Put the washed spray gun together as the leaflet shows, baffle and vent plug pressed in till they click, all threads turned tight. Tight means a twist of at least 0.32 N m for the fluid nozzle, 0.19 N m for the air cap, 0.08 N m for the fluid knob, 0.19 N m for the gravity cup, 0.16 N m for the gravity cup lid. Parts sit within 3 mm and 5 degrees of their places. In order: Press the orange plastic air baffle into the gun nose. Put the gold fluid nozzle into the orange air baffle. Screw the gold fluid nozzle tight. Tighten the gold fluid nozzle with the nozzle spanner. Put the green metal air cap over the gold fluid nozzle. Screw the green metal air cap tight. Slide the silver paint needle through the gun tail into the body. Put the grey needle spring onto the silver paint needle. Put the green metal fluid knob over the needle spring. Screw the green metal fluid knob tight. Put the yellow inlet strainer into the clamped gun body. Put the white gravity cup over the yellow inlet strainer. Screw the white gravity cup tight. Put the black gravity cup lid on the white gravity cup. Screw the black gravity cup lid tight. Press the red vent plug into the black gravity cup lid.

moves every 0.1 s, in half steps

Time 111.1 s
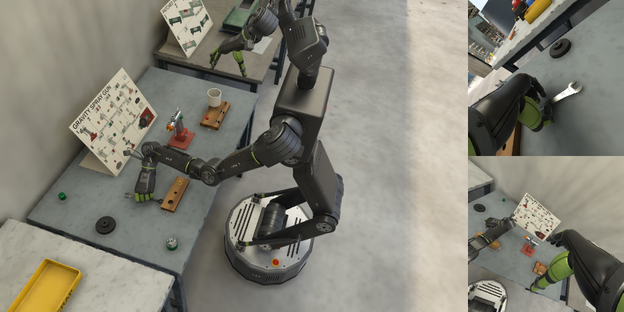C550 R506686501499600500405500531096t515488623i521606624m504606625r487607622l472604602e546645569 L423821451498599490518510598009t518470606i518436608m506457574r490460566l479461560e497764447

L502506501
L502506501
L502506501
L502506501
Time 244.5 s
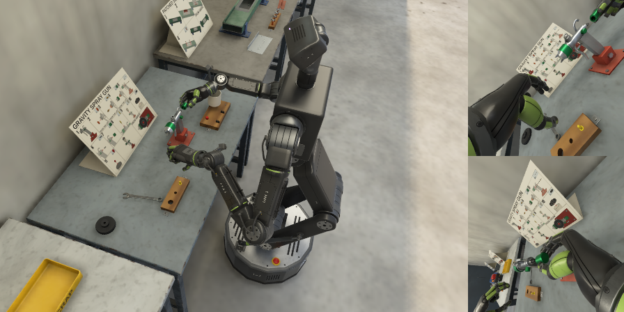C550 R459778555468500405411534530017t516531624i523564625m506561625r490542556l478542551e572777582 L460781471460591512571539442062t515492624i524415626m507414625r490460566l479461560e536769390

R498496491
R499496489t501517494
R497496489
R496496491
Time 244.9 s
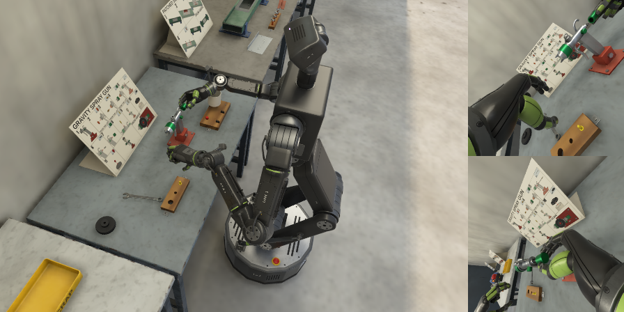C550 R458778553468500405411534530017t516531624i523564625m506561625r490542556l478542551e571777581 L460781471460591512571539442062t515492624i524415626m507414625r490460566l479461560e536769390

R496496491
R498496491
R498496491
R499496489
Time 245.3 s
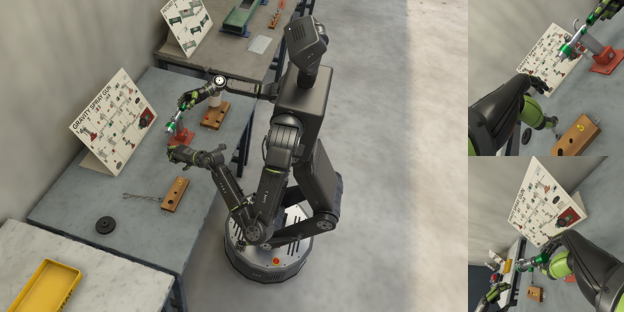C550 R457777551468500405411534530017t516531624i523564625m506561625r490542556l478542551e570777580 L460781471460591512571539442062t515492624i524415626m507414625r490460566l479461560e536769390

R497498489
R497498489
R498498491
R499498489
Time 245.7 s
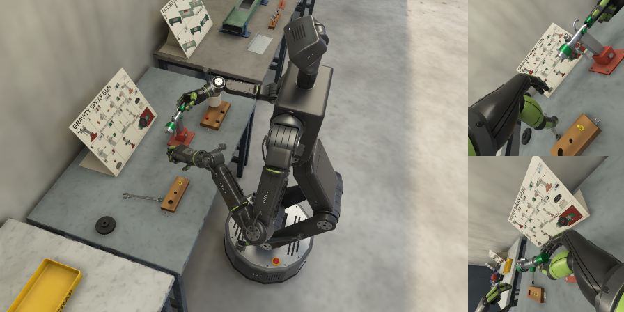C550 R456777549468500405411534530017t515531624i523564625m506561625r490542556l478542551e570777580 L460781471460591512571539442062t515492624i524415626m507414625r490460566l479461560e536769390

R499498489
R499496489
R499498489
R499498489
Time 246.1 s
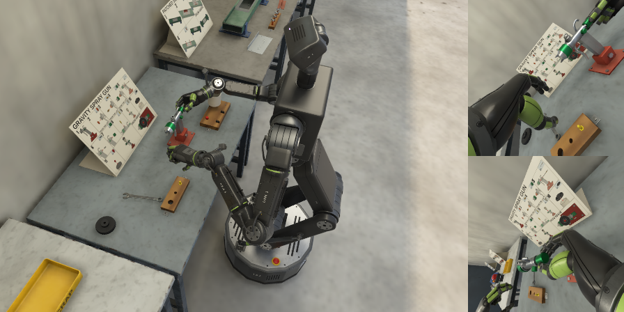C550 R456777546468500405411534530017t515531624i523564625m506561625r490542556l478542551e569778579 L460781471460591512571539442062t515492624i524415626m507414625r490460566l479461560e536769390

R498498491
R498498491
R502498501
hold
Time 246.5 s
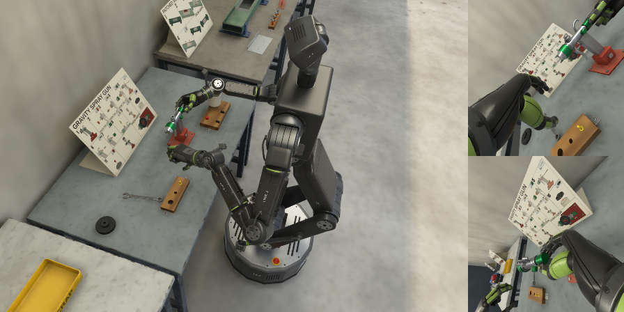C550 R455777546468500405411534530017t515530624i523563625m506561624r490542556l478542551e569778578 L460781471460591512571539442062t515492624i524415626m507414625r490460566l479461560e536769390

hold
hold
hold
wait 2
R502496499492500477500
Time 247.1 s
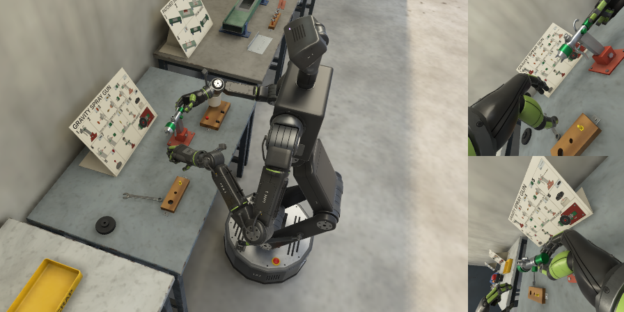C550 R455777546468500405412536530017t515530624i523563625m506561624r490542556l478542551e569778578 L460781471460591512571539442062t515492624i524415626m507414625r490460566l479461560e536769390

R503496497480500438500
R502496499475500416500
R502498499472500409500
R500498500472500409500
